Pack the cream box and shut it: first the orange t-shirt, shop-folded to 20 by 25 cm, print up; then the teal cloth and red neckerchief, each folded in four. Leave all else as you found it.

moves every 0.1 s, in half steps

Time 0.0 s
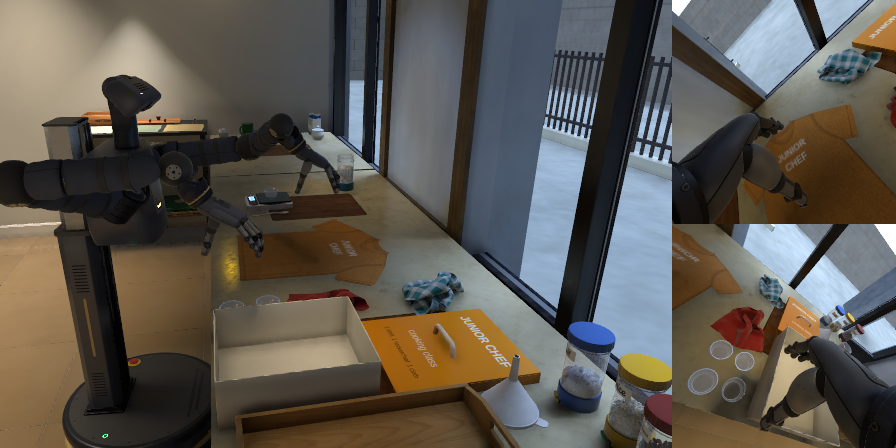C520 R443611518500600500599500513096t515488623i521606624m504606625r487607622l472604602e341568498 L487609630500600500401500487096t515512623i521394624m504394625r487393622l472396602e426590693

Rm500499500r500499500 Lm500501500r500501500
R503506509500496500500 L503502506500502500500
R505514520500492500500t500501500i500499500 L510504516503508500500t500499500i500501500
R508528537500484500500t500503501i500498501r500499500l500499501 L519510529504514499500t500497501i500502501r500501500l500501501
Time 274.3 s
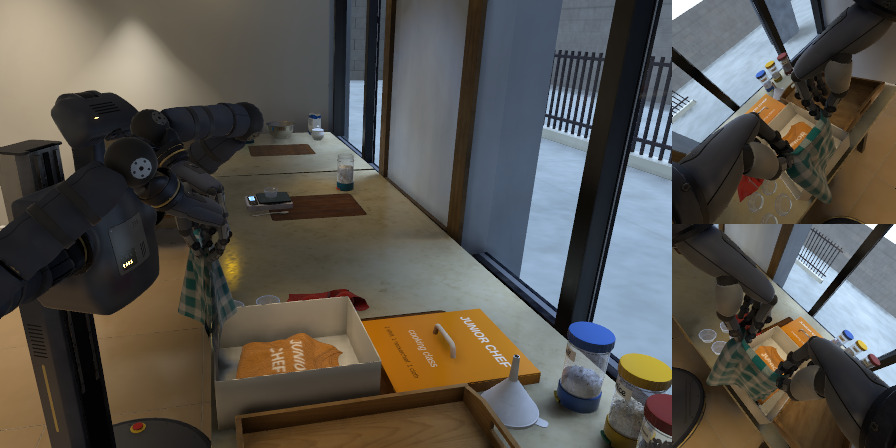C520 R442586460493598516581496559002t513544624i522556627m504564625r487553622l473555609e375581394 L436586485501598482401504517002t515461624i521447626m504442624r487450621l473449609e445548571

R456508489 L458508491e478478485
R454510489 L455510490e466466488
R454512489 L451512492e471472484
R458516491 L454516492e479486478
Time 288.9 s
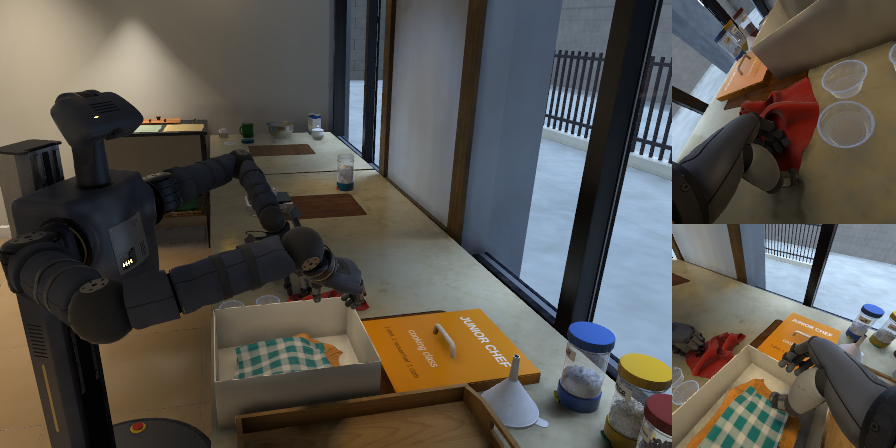C520 R500618480479587545590500543040t515519624i521574626m504575626r487575622l472577609e417591415 L476666568502600499425502566034t515482624i521432625m504433625r487433621l472429609e424596654

Li500504500m500505500r500505500l500505500
Li500504501m500505500r500505500l500506500
Lm500505500r500505500l501506500
Li500505500m500505500r500505500l501506500
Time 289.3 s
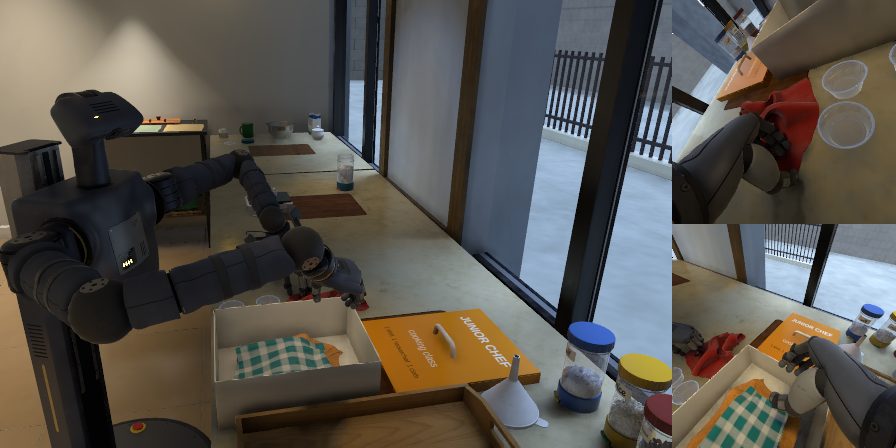C520 R500618480479587545590500543040t515519624i521574626m504575626r487575622l472577609e417591415 L476666567502600499425502566029t514482624i521436626m504440625r487440622l472437610e424596654

Li500507500m500505500r500505500l500506500
Li500507500m500505500r500505500l500506500
L499508501i500506500m500505500r500505500l500506500
Li500507500m500505500r500505500l500506500
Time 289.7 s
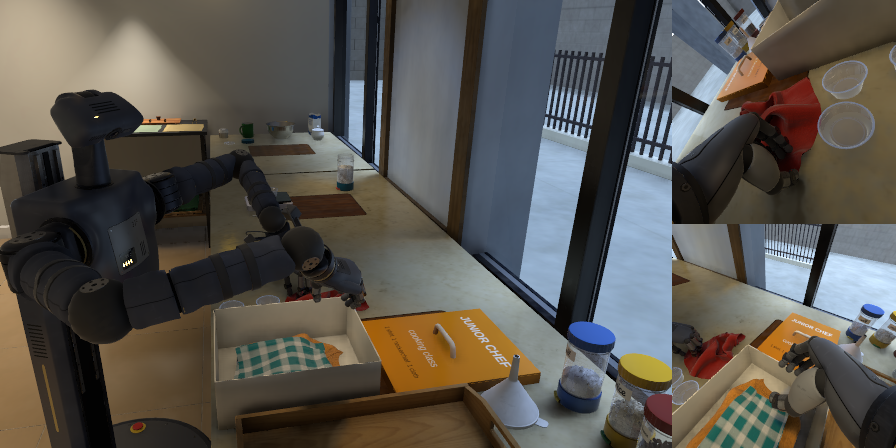C520 R500618480479587545590500543040t515519624i521574626m504575626r487575622l472577609e417591415 L476666567502600499425503566022t514483624i521444626m504446626r487446622l472445610e424596654

Li500507500m500505500r500505500l500506500
Li500507499m500505500r500505500l500506500
Lt501494500i500504498m500501499r500505500
Lt501488499i499505498m500501499
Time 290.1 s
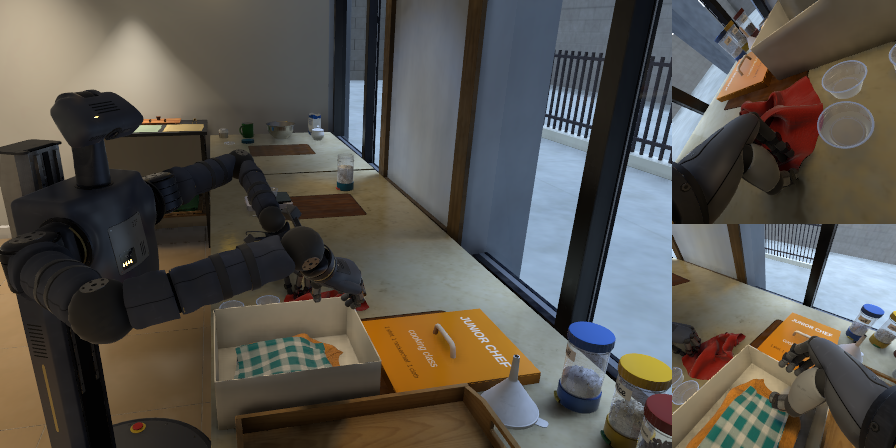C520 R500618480479587545590500543040t515519624i521574626m504575626r487575622l472577609e417591415 L476666567502600499425502566015t514482624i521452625m504451625r487451622l472451610e424596654

Lt501483498i499506498m500503499
L501506501t502481497i499505498m500505499
Lt501486497i500504498m500505498
L501506501t501488498m500504499
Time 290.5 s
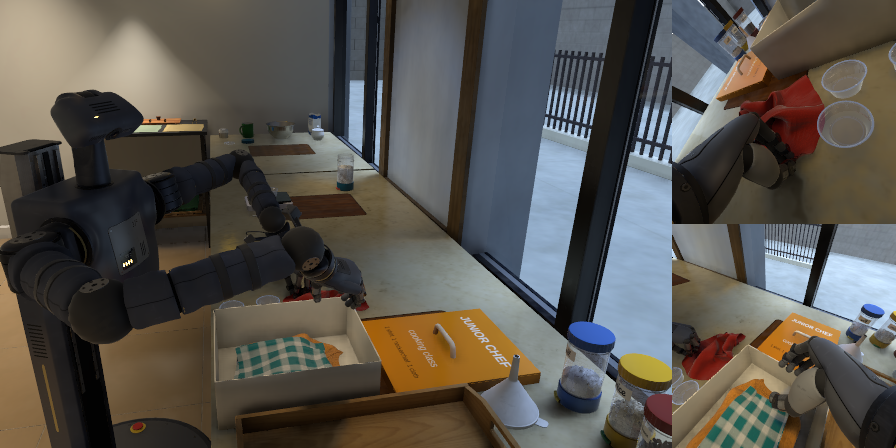C520 R500618480479587545590500543040t515519624i521574626m504575626r487575622l472577609e417591415 L476666568502600499425502566000t515469623i521456624m504455624r487453622l472452610e424596654

L500508500
hold
Lt501488497
hold
hold
hold
L501508501
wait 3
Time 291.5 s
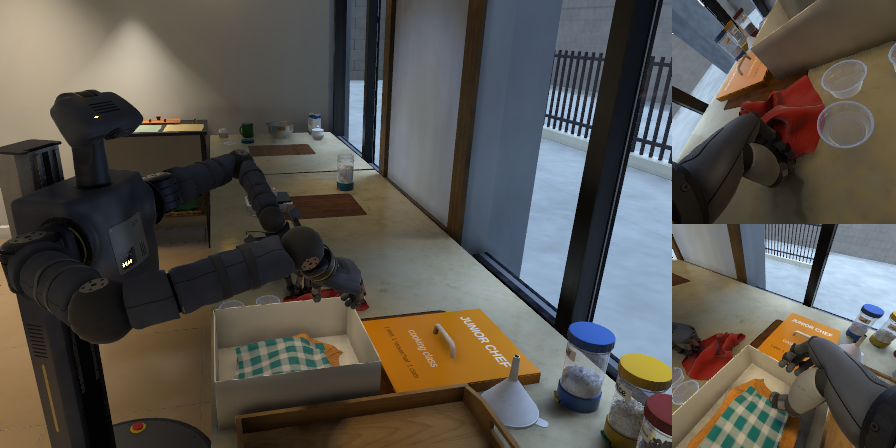C520 R500618480479587545590500543040t515519624i521574626m504575626r487575622l472577609e417591415 L476666568502600499425502566000t515468623i521455624m504455625r487453622l472452610e424596654

L501494501
L503484500
L506470500
L507458502
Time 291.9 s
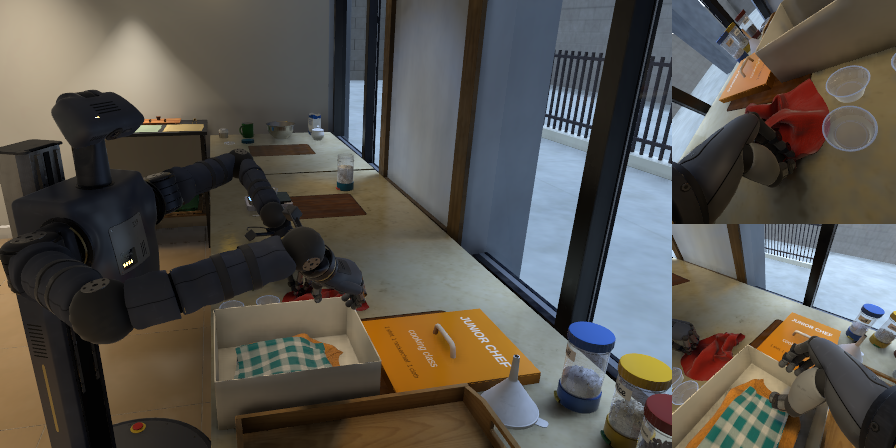C520 R500618480478587545590500543040t515519624i521574626m504575626r487575622l472577609e417591415 L477662568502600499425502566000t515468623i521454624m504455624r487453622l472452610e423595655

L513448502
L517444503499500499500
L520444503496498496500
L520444503494496494500
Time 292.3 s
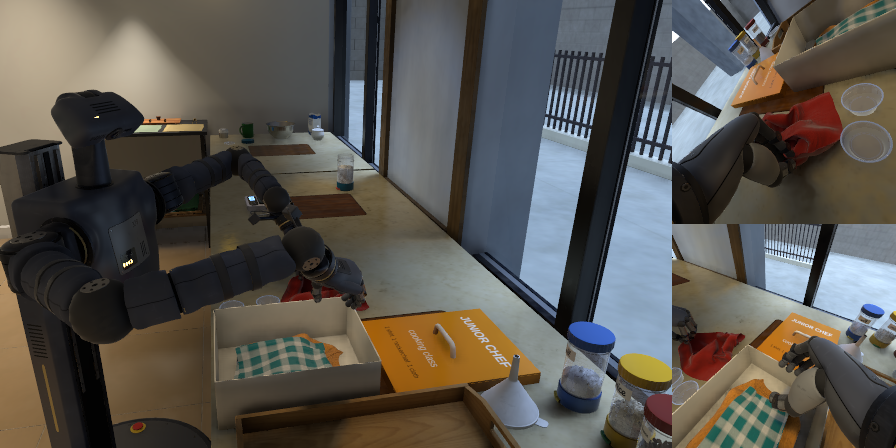C520 R500618480478587545590500543040t515519624i521574626m504575626r487575622l472577609e417591415 L480650568504600497424505565000t515468623i521454624m504455624r487453622l472452610e422593656

L518444505494496494500
L518442505493496493500
L518444505493496493500
L520444506493496493500
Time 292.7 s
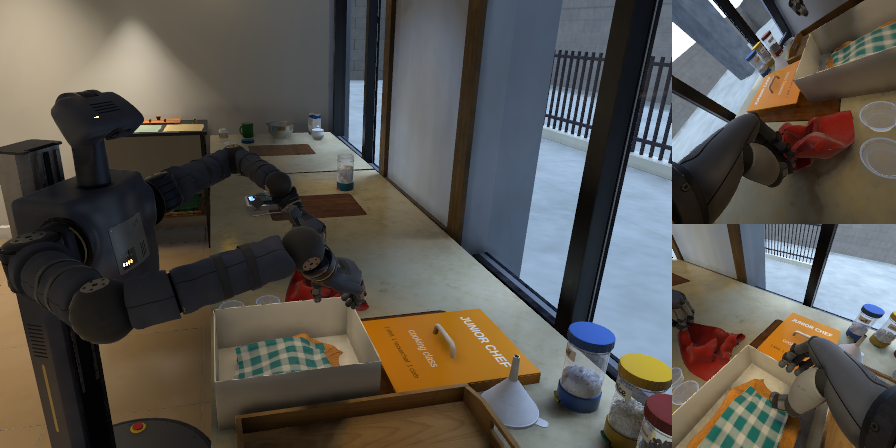C520 R500618480478587545590500543040t515519624i521574626m504575626r487575622l472577609e417591415 L484638569509599492422512562000t515468623i521454624m504455624r487453622l472452610e420592657

L520444506495496491500e493486501
L518444505495496491500
L514442503493496493500
L513442505494496494500
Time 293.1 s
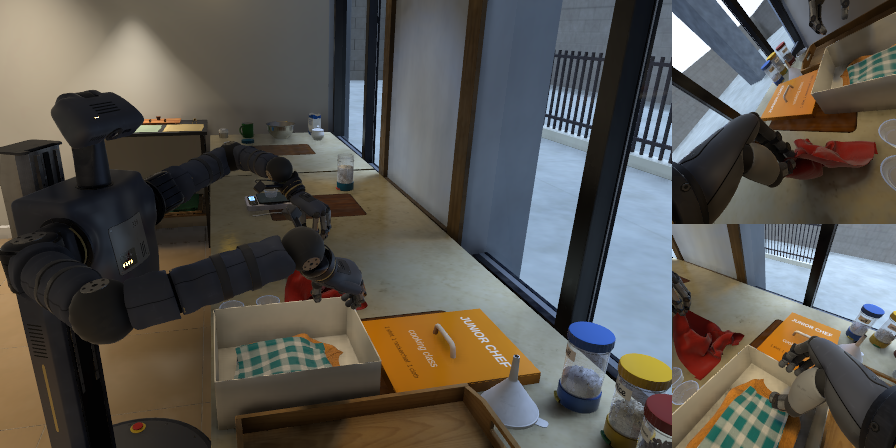C520 R500618480478587545590500543040t515519624i521574626m504575626r487575622l472577609e417591415 L488627570515598489422519559000t515468623i521454624m504455624r487453622l472452610e418590657

L513444505496496493500
L511442503495496491500
L510442504493496490500
L510442504495494491500
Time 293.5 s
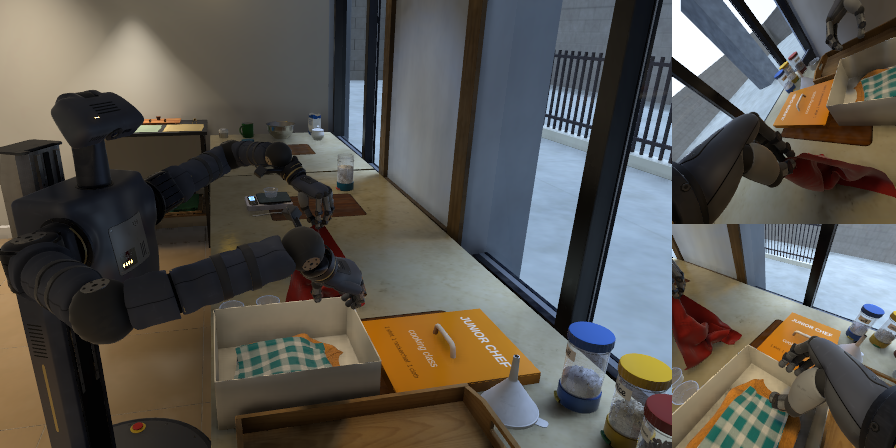C520 R500618480478587545590500543040t515519624i521574626m504575626r487575622l472577609e417591415 L491615571521597485421526556000t515467623i521454624m504455624r487453622l472452610e417589657

L508442503495494491500
L507442502495496491500
L508442503495496491500
L507440504495494491500
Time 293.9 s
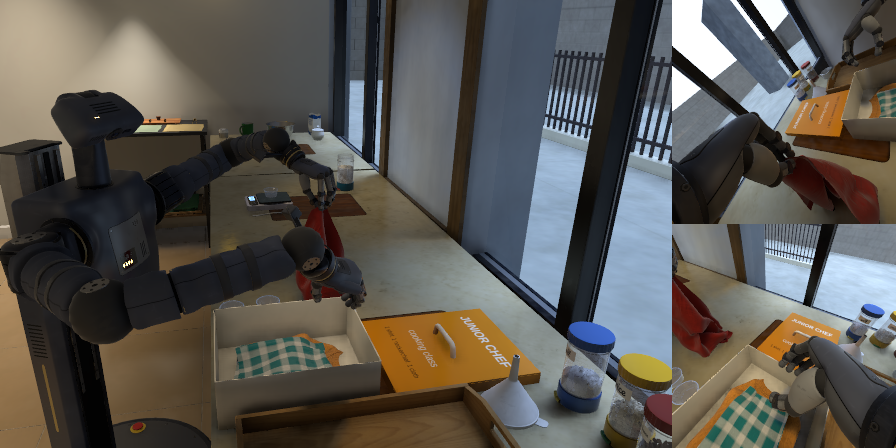C520 R500618480478587545590500543040t515519624i521574626m504575626r487575622l472577609e417591415 L493600571528594482421534551000t515467623i521454624m504455624r487453622l472452610e417587657

L507442504495494491500e499484499
L506440503493494490500e497480497
L506440503493494490500
L506442503495496491500
